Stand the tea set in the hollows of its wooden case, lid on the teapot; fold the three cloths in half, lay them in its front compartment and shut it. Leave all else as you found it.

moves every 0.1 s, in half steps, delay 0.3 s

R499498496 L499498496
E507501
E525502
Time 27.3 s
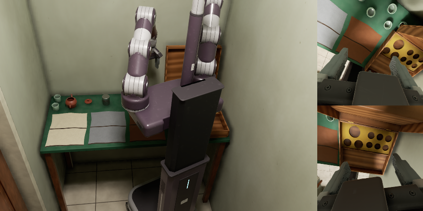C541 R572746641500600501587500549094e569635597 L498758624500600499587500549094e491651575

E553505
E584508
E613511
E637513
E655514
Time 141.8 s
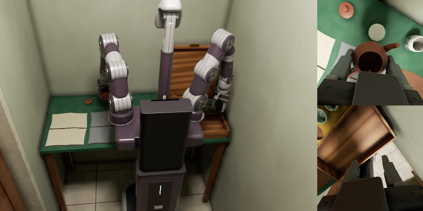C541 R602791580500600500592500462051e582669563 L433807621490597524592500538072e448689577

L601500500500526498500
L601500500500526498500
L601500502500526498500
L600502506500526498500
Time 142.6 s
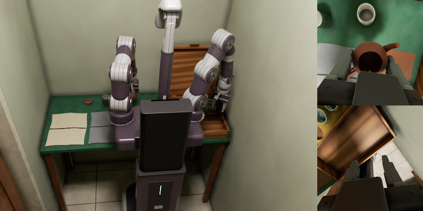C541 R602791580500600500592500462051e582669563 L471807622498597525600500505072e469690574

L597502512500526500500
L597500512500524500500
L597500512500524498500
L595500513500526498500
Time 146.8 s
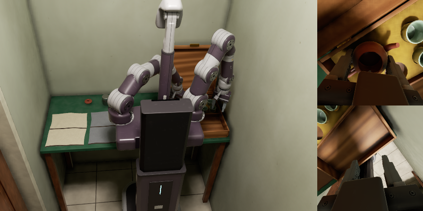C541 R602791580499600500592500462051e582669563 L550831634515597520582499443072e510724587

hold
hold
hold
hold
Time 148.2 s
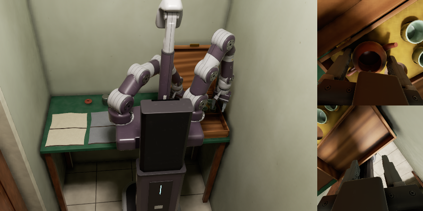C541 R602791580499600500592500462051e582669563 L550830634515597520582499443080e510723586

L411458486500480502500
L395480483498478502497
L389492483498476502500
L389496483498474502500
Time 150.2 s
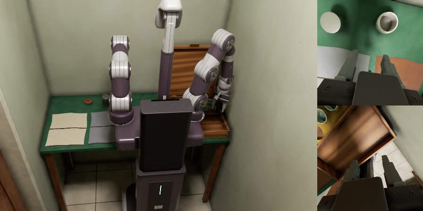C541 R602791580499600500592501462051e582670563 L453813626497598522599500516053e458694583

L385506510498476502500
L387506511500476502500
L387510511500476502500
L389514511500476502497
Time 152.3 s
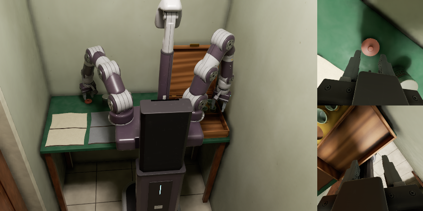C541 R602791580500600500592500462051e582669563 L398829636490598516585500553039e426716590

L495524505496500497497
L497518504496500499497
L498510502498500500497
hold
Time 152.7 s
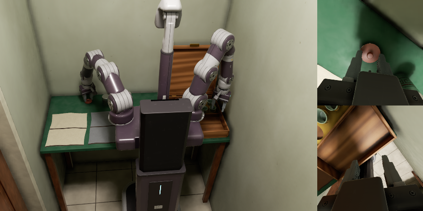C541 R602791580500600500592500462051e582669563 L397835638493599513585499553033e424723592

L500500498
hold
L502498498500500500497
hold
L500498498500500500497
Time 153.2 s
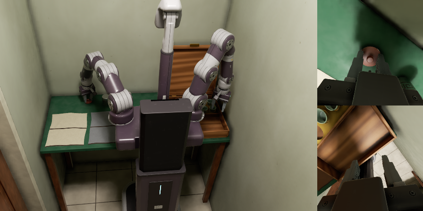C541 R602791580500600500592500462051e582669563 L397838638493599512585500553030e424727593

hold
L500498498500500500497
hold
L500498498500500500497
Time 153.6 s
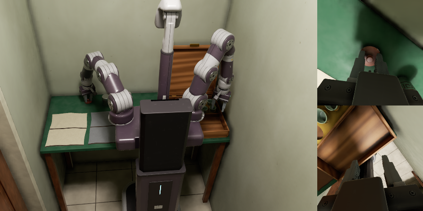C541 R602791580500600500592500462051e582669563 L397838638493599511585500553024e424727593

hold
L500498500502500500497
hold
L500498498500500500497
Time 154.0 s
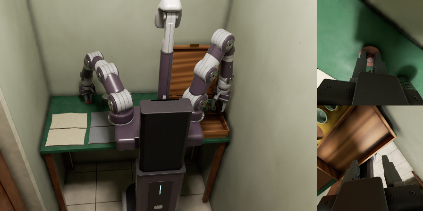C541 R602791580500600500592500462051e582669563 L397838638493599511585500553018e424727593

hold
L500498498500500500497
hold
hold
hold
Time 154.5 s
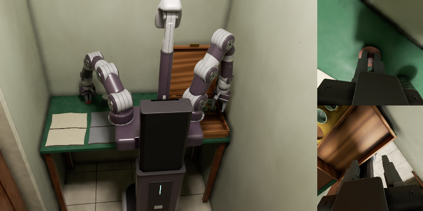C541 R602791580500600500592500462051e582669563 L397838638493599512585499553014e424727593

hold
hold
hold
L502498498
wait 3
L501488496
L501476494
L504454488
L506436483
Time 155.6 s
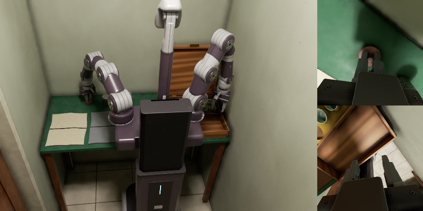C541 R602791580500600500592500462051e582669563 L397838638493599512585500553014e424726593

L511418477
L520414474
L544426476500506500500
L570446479498512500500
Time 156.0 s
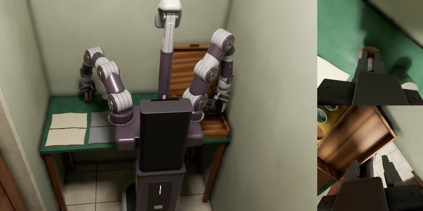C541 R602791580500600500592500462051e582669563 L398827636493599512585499553014e425718591

L587468482498516500500
L597484485500518498500
L601492486500520498500
L601492486498520498500
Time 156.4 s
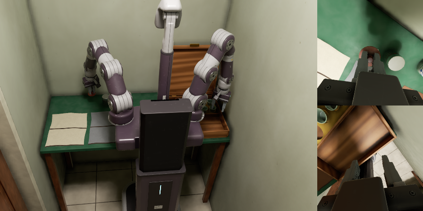C541 R602791580500600500592500462051e582670563 L406815631493599512587500549014e432703586

L599492486498520500500
L601494486500518500500
L601494488500518498500
L600494490500520498500
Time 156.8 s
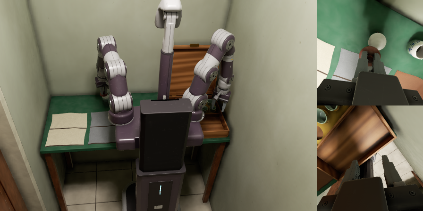C541 R602791580500600500592500462051e582670563 L429812628495599513593500535014e443697585

L600494492500520498500
L602494494500518498500
L602496496500518498500
L602496496500518498500
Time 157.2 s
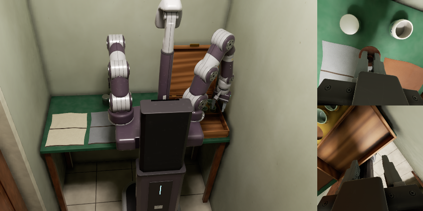C541 R602791580500600500592500462051e582669563 L449811626496599514597501523014e454693584

L601496498498518498500
L601498502498516498500
L600498504500516498500
L600498504500516498500
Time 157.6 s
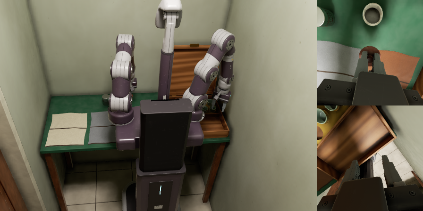C541 R602791580500600500592500462051e582669563 L470810625498599514599501510014e466692583

L600498506500516498500
L600500508500516498500
L600500508500516498500
L600500508498516498500
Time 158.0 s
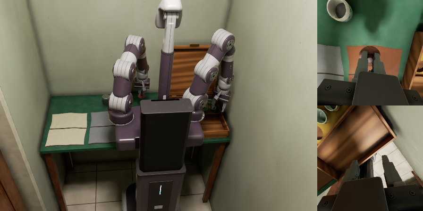C541 R602791580500600500592500462051e582669563 L490810626499599514600501499014e478693583

L600498508498516498500
L600498508500516498500
L600498510500516498500
L600500510500516498500
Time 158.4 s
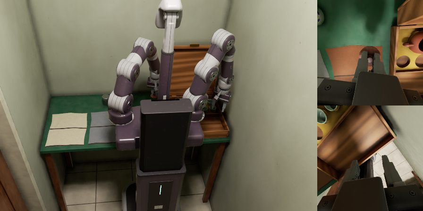C541 R602791580500600500592500462051e582669563 L511810628501599513599501488014e489696583

L600502510500516498500
L595506511500514498500
L581520513500510498500
L565530515500506498500
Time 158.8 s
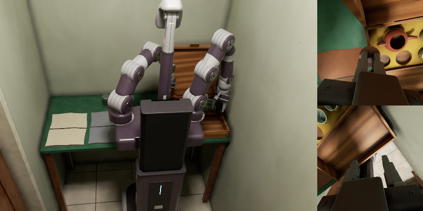C541 R602791580500600500592500462051e582669563 L529810630502599513598500478014e500702583

L543530512
L523520507
L510510503
hold
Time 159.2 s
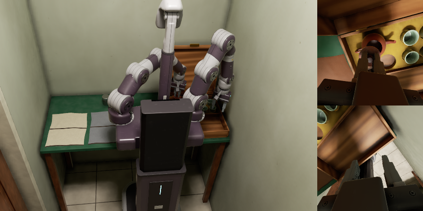C541 R602791580500600500592500462051e582669563 L548814633504599512596500471014e509712585

hold
hold
hold
hold
hold
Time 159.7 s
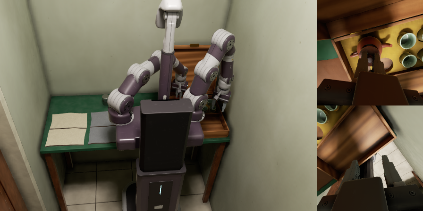C541 R602791580499600500592500462051e582669563 L550817634504599512596500471014e511716586

hold
L498500498
L496504497
L497508495
L499508496
L500508498
L498508498
L498508498
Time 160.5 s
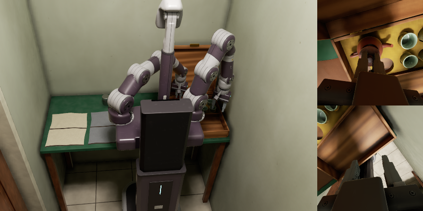C541 R602791580499600500592500462051e582669563 L549818633504599512596500471014e511716586

L498508498
L498508498
L498508498
L498508498
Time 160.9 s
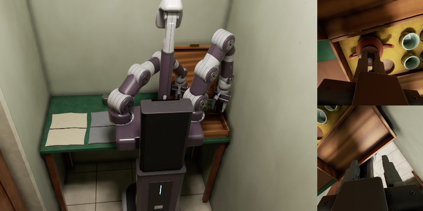C541 R602791580499600500592500462051e582669563 L550820633504599512596500471014e512718586

L498508498
L498506498
hold
L498498498
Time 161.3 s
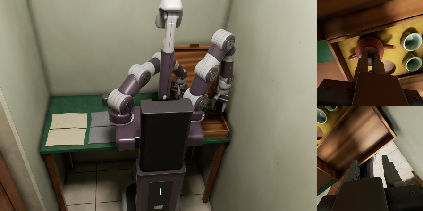C541 R602791580499600500592500462051e582669563 L549822633504599512596500471014e512719587

hold
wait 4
L498498500500500500516
hold
hold
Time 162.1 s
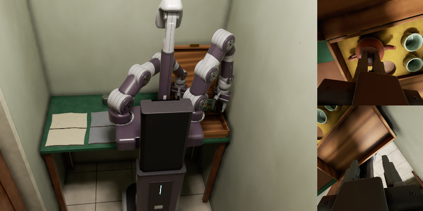C541 R602791580499600500592500462051e582669563 L549823633504599512596500471014e512720587

hold
L500494498
L499486496
L497474495502500500503
L489456494
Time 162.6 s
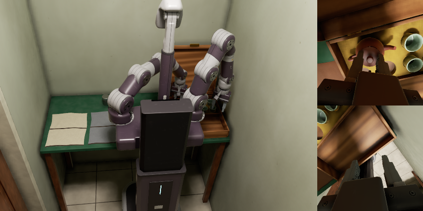C541 R602791580499600500592500462051e582669563 L549823633504599512596500471030e512720587

L475448494500498500506
L444460494502494498500
L420480495502490498506
L408492495504490501500
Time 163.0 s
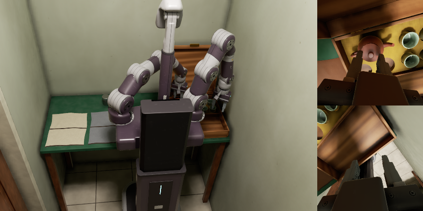C541 R602791580499600500592501462051e582669563 L548816633504599513596500471039e511716585

L406496497504490501507
L406498497504488501500
L406498495502488500505
L406498495504488501500
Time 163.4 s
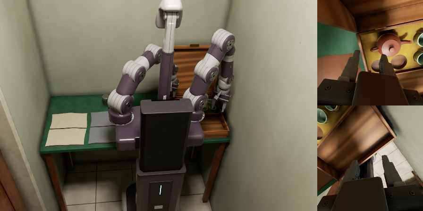C541 R602791580499600500592501462051e582669563 L532813632504599516597500477052e503706584

L405498499504488501507
L405500501504488501500
L406504505504490501504
L406506509504490501500
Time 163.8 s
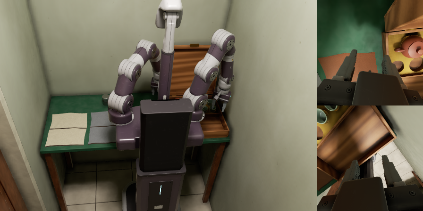C541 R602791580499600500592501462051e582669563 L513812632504598519599499485064e492700584

L407508513504490501503
L408510520504490501500
L410514524504490503500
L410516526504490503500
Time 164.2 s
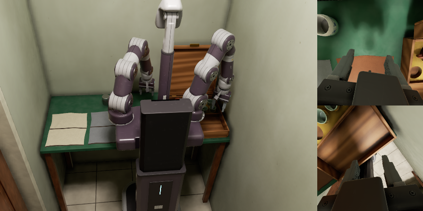C541 R602791580499600500592501462051e582669563 L496813634503598521600499491068e482698586

L413516528504490501505
L421514527504490501500
L432512523504492501500
L453508516
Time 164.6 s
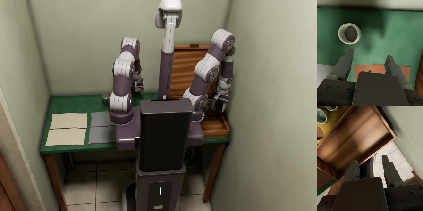C541 R602791580499600500592501462051e582670563 L475817639501597524600499499076e472700590

L473504508502498500500
L486500502
hold
hold
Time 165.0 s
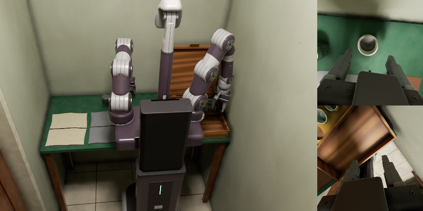C541 R602791580499600500592500462051e582670563 L464819644500597525600499504076e464703593

hold
L500504502
L499508504
L499516510500498502500
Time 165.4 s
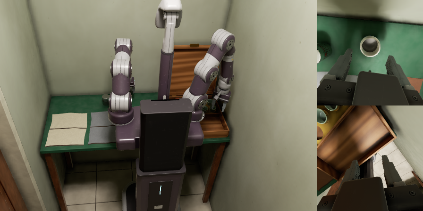C541 R602791580499600500592500462051e582669563 L463819644500597526600499504076e463703593

L498524514
L500534514
L498540512
L499540506502500500500
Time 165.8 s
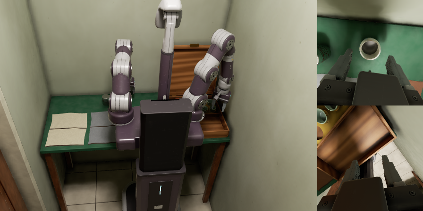C541 R602791580499600500592500462051e582669563 L463822646499597525600500505076e463706595

L498534500
L500524498
L498514498
hold
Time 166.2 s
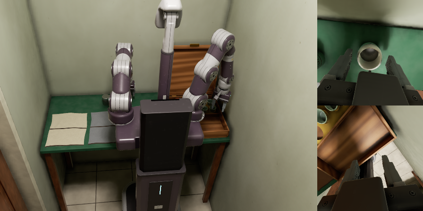C541 R602791580499600500592500462051e582669563 L463829648498597525600500505076e463713599

hold
hold
L500498500500500500496
hold
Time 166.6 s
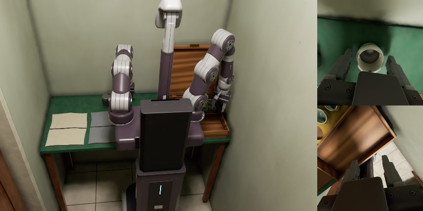C541 R602791580499600500592500462051e582669563 L463833648498597526600500505076e463716600

L500498498500500500496
L498498498500500500496
L498498498500500500496
L498498498500500500496
L500498498500500500496
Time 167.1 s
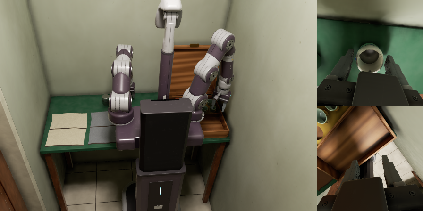C541 R602791580499600500592500462051e582669563 L463833648498597526600500505070e463716600

L500498498500500500496
L500498500500500500496
L498498500502500500496
hold
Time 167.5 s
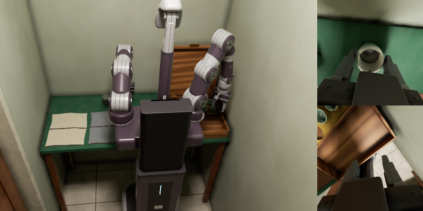C541 R602791580499600500592500462051e582669563 L463833648498597525600501505062e463716600

L498498498500500500496
hold
hold
hold
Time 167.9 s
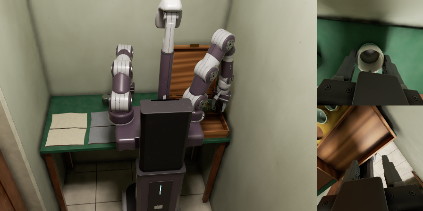C541 R602791580499600500592500462051e582669563 L463833648498597526600501505057e463716600

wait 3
L501490496
L503480492
L506460487
L507442481
L509426477
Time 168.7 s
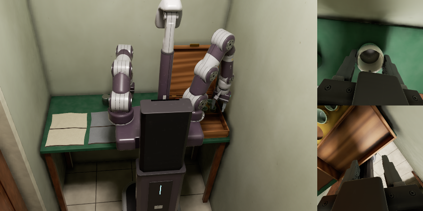C541 R602791580499600500592500462051e582669563 L463833648498597526600501505057e463716599

L514420474
L526424471
L543436470
L563458468500504498500
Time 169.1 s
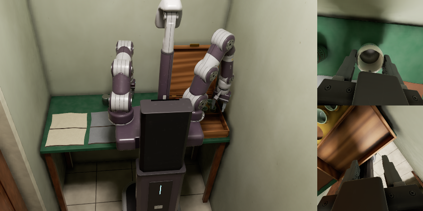C541 R602791580499600500592500462051e582669563 L464822645498597526600501505057e465706594

L577480470500506498500
L585494471498506500500
L587498472498506500500
L587500472
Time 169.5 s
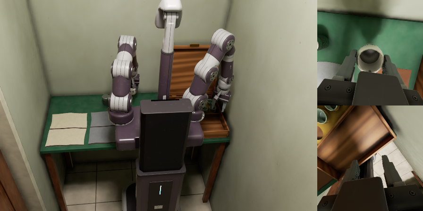C541 R602791580500600500592500462051e582670563 L473809639498596526600501504057e469695586

L587500470500504498500
L587498472500506498500
L585500469500506498500
L585500471498506498500
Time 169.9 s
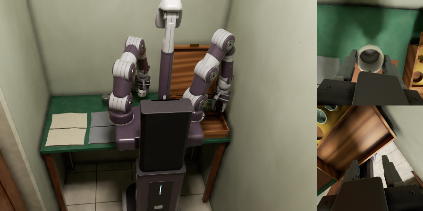C541 R602791580500600500592500462051e582669563 L490808634499597526600501501057e479695581

L587498472498506498500
L585498471500506498500
L585500471
L585500471500504500500
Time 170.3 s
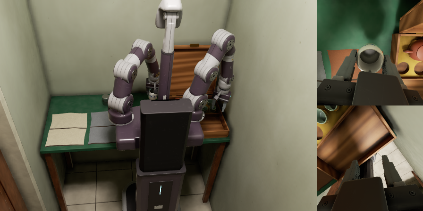C541 R602791580500600500592500462051e582669563 L508808628500597526600501497057e489696577

L587498472498506500500
L586498474500506498500
L584498473500506498500
L584502473500506498500
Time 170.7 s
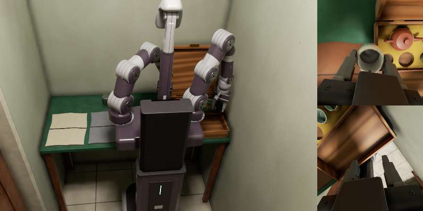C541 R602791580500600500592500462051e582669563 L526808622500597526600501494057e498698573

L582508475
L575528484500504498500
L566546493
L546558502
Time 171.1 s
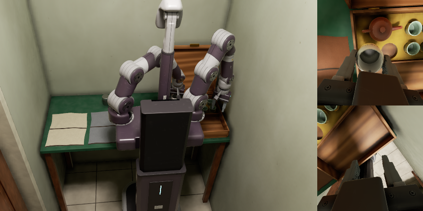C541 R602791580500600500592500462051e582669563 L542808617501597526600501490057e507701570

L529556508
L515544508
L509526505
L504510501
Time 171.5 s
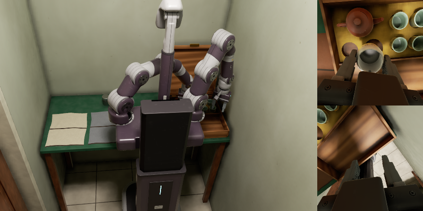C541 R602791580500600500592500462051e582669563 L558817615502597526599501488057e517712571

hold
hold
hold
L496502499
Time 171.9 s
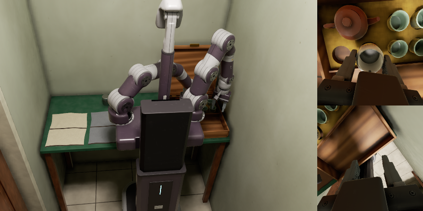C541 R602791580499600500592500462051e582669563 L561824616503597526599500488057e519718572

L498506500
L498508500
L498508500
L498508500
